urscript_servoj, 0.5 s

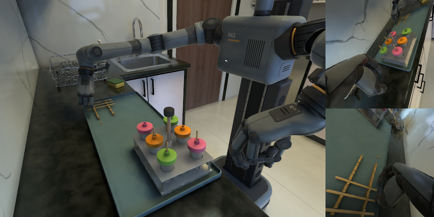R joints 59 52 -46 60 89 -70 -59, 708 -346 42, 9 -24 -97, 40 90 -18, 4, tips 17 32 108, 25 61 109, 6 44 75, -13 40 66. L joints 90 103 -92 115 117 -45 -21, 546 337 158, 0 0 -100, -75 66 0, 30, tips 16 -23 124, 26 -70 124, 6 -70 124, -13 -40 66. Torso joints 629. Base. Camera 851 462 428, -49 -73 -48, -82 57 -2
servoj([1.0271, 0.9143, -0.7958, 1.0388, 1.5513, -1.2235, -1.0262]) # right
rq_move(246) # right
set_thumb([0.017, 0.032, 0.108]) # right
set_index([0.025, 0.061, 0.109]) # right
set_middle([0.006, 0.044, 0.075]) # right
set_ring([-0.013, 0.040, 0.066]) # right
servoj([1.5739, 1.8049, -1.6103, 1.9989, 2.0448, -0.7795, -0.3592]) # left
rq_move(175) # left
set_thumb([0.016, -0.023, 0.124]) # left
set_index([0.026, -0.070, 0.124]) # left
set_middle([0.006, -0.070, 0.124]) # left
set_ring([-0.013, -0.040, 0.066]) # left
set_torso([0.629])
set_base([0.000, 0.000, 0.0000])

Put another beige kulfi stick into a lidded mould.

servoj([1.0355, 0.8882, -0.8054, 0.9728, 1.5402, -1.2210, -1.0646]) # right
rq_move(245) # right
set_index([0.026, 0.061, 0.109]) # right
servoj([1.5739, 1.8035, -1.6103, 1.9971, 2.0459, -0.7802, -0.3599]) # left
rq_move(173) # left
set_index([0.025, -0.070, 0.124]) # left
